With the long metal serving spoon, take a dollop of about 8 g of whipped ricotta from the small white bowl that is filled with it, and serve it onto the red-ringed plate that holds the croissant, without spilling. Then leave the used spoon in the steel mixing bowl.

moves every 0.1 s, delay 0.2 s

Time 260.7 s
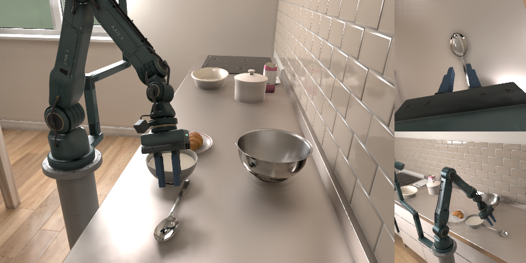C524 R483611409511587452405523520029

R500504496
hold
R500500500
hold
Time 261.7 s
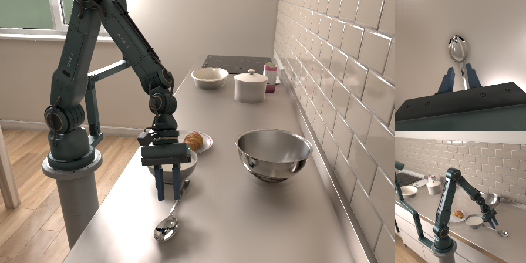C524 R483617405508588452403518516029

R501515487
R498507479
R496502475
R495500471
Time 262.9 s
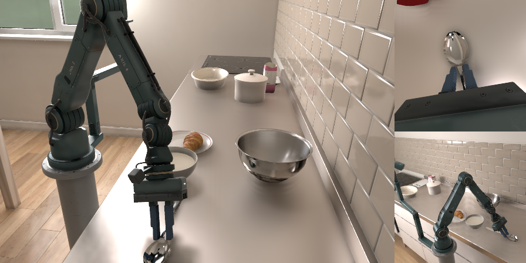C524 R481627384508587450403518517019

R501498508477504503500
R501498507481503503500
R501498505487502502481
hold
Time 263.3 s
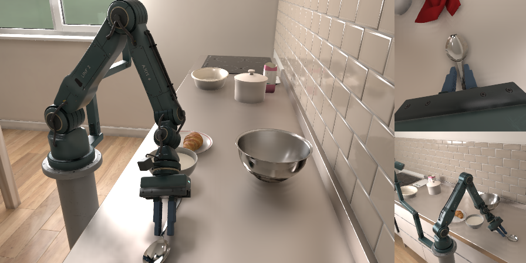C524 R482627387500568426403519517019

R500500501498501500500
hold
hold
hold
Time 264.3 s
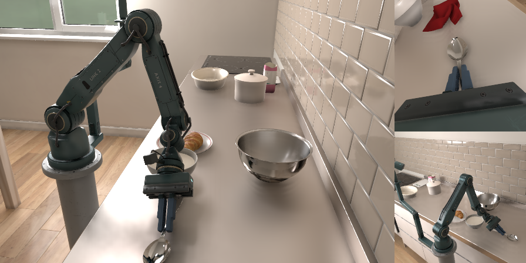C524 R482625388497558419403519517008

R497463505506494501500
R496465512507493502500
R495467527509492503500
R494468543511490503500
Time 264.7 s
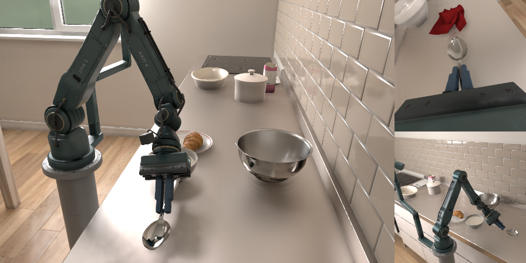C524 R481611390501564423402517512008

R493470554512489504500
R493474559512489504500
R494477561512490505500
R494480561512490505500
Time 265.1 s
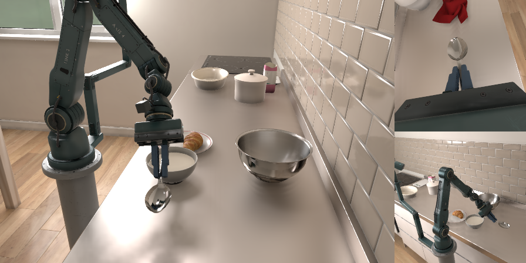C524 R479599407508575434401511500008

R495481562511489505500
R495483562511489505500
R495486561511490506500
R495489559511490507500
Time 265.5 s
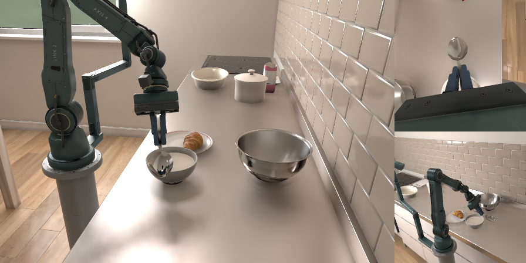C524 R476590432512584448401505487008

R496494557510490507500
R497498554510490506500
R498502550509492506500
R498505545508493505500
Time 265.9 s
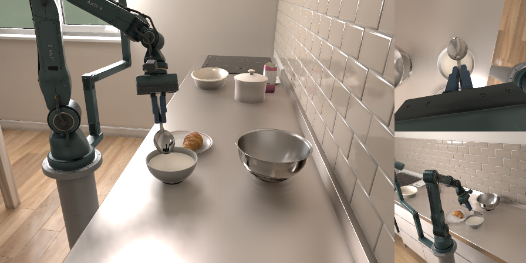C524 R474587455510592462404499473008

R499506534506495504500
R499505523504496503500
R500502511
R500501504
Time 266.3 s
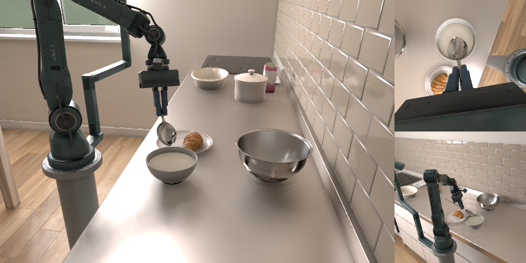C524 R473588471507596472407496464008

hold
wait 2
R501502500503500501500
R501504499507501502500
R501508497513502503500
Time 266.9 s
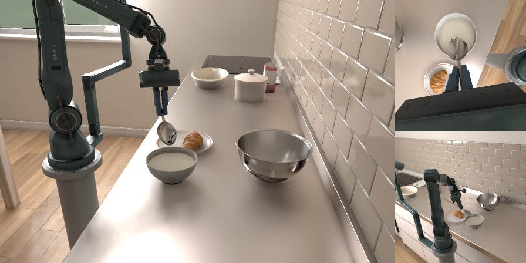C524 R473589473507596473407496463008

R502511495517503503500
R502515494517503503500
R502517493513502503500
R503517492
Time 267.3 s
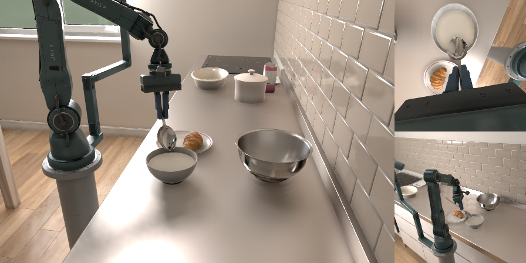C524 R474592472503599488407498465008

R504515490
R504512489498500499500
R504509488497500499500
R505507487496500499500
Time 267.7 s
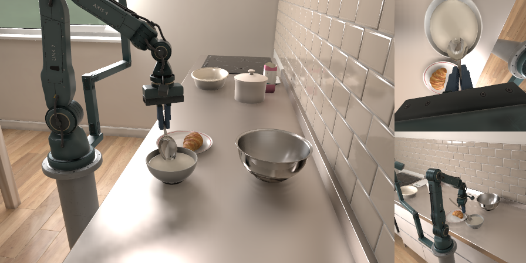C524 R475598469500600500406500466008

R505505487496500499500
R505502487496500498500
R504500487496500498500
R504496488
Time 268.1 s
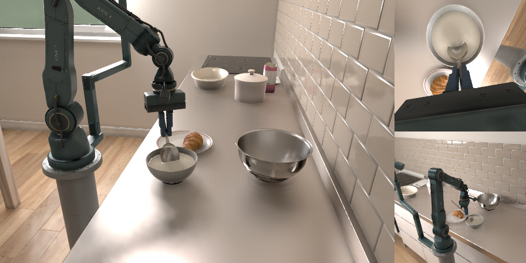C524 R477602464501600496406500466008

R504492489498500499500
R503488493498500499500
R502487496497500499500
R500488500494500498500
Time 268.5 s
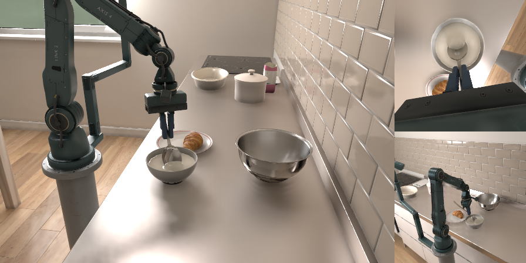C524 R479600459503600492406500466008

R499491503491500497500
R498497506488500496500
R498501508485500495500
R497504508483500494500
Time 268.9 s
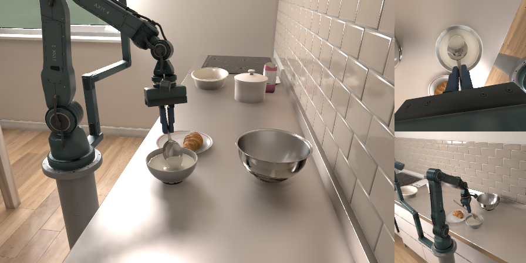C524 R479596458505599486406500466008

R497505507482500493500
R497507506481500493500
R498508506481500493500
R498509505480500493500
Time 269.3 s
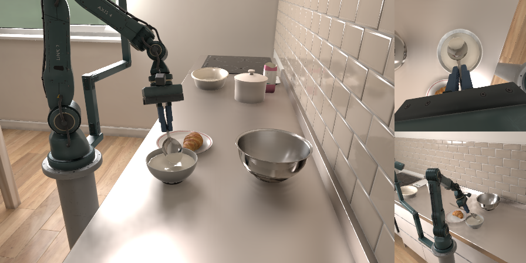C524 R478597461514592462406500466008

R498508504481500493500
R499506503484500494500
R500505501489500496500
hold
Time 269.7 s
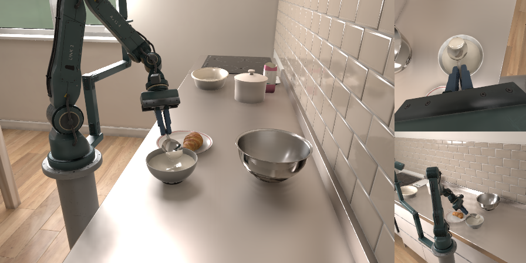C524 R477600463522576439406500466008

hold
hold
hold
hold
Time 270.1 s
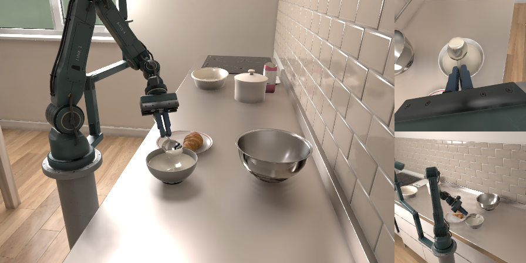C524 R477602464525569432406500466008

hold
hold
hold
R500499507500501500500
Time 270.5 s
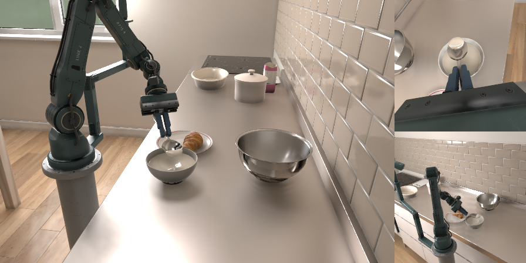C524 R477602464525569432406500466008

R501498515500503500500
R503497529501507500500
R504496541501510500500
R505495550502512501500
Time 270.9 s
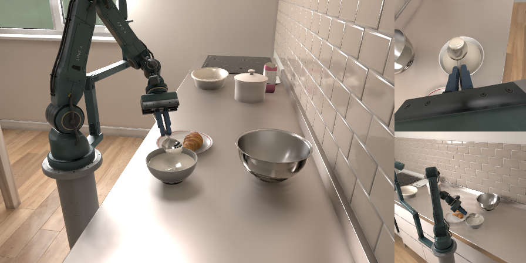C524 R477601466523570432405500468008

R506496555503513501500
R506497555504513501500
R505499553505512500500
R505501549506511500500
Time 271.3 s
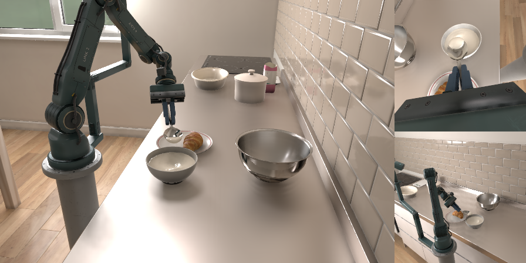C524 R479599485512572431401500483008

R505502545506511500500
R505504542507511500500
R504505540507510500500
R504505536507509500500
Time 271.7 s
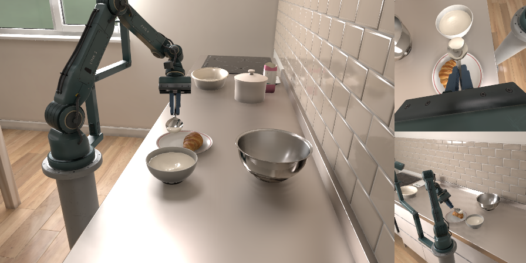C524 R481600505501577436400500500008

R503504534507509499500
R503503526505507499500
R502502518504505499500
R501502509
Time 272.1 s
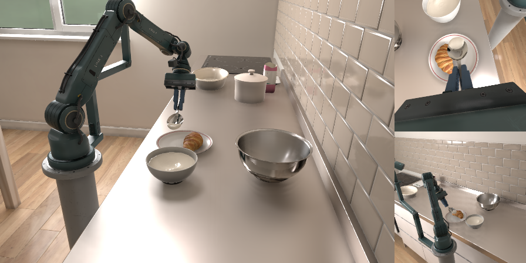C524 R483602520493583444401500513008

hold
hold
hold
R500498499503499500500
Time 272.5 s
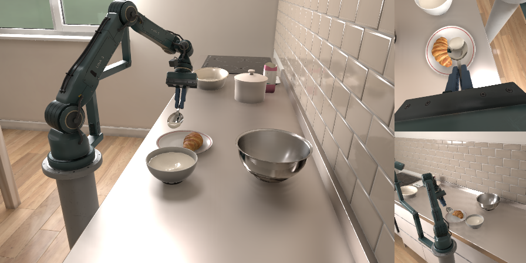C524 R483602525491585447402501518008

R500496498507499499500
R499494496511499498500
R498494494513499498500
R497494494514498498500
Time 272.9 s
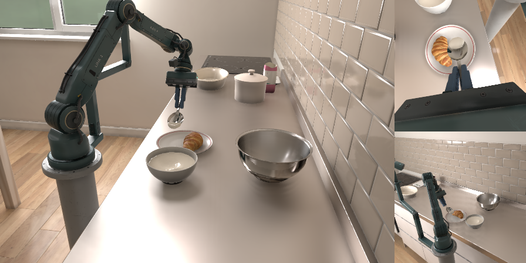C524 R483602525492587451401500517008

R497494493516498498500
R497493490519497498500
R496492487522497498500
R496492485525496497500
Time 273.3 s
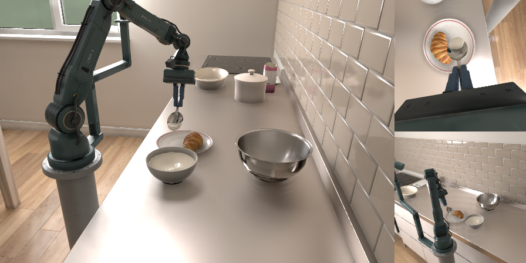C524 R482600523496595468401500515008

R496492482528496497500
R496492480529496498500
R496493478528497499500
R497494479526497499500
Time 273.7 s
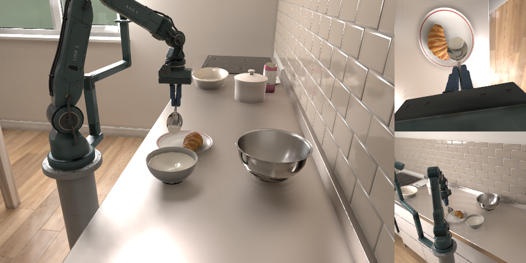C524 R481597516500600502400500510008

R497496479525497499500
R498497479525497499500
R499499478525497499500
R500500477525497499500
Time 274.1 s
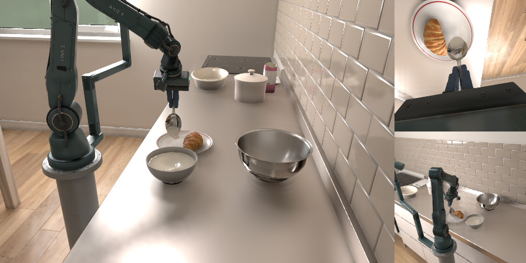C524 R479594508502592538400499506008

R500502475527497500500
R500504474529497500500
R501506474529497500500
R501508477527497500500
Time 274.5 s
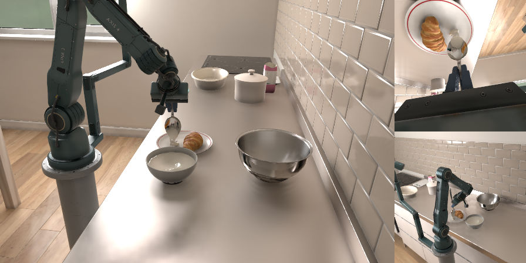C524 R479594499500573568400499501008

R501508482521498501500
R500506488515498501500
R500503494508499500500
hold
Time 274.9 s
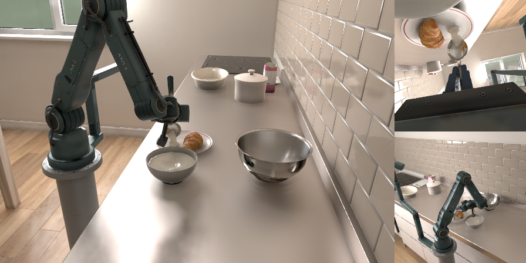C524 R479597489498543590400499498008

hold
R500500500
hold
hold
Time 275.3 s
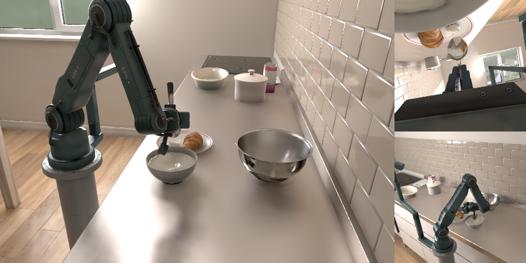C524 R479598488497536593400499497008

hold
hold
hold
hold
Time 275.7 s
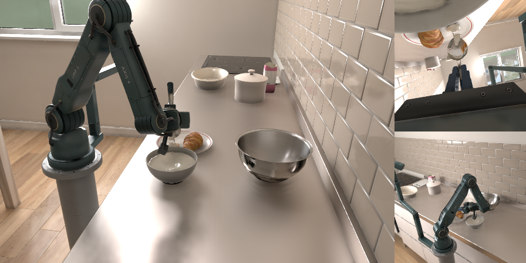C524 R479598487497537593400499497008

hold
hold
hold
hold
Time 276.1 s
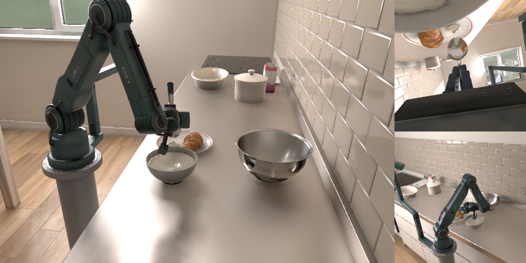C524 R479598488497537593400499497008

hold
hold
R500498502498500500500
R500495505494500500500
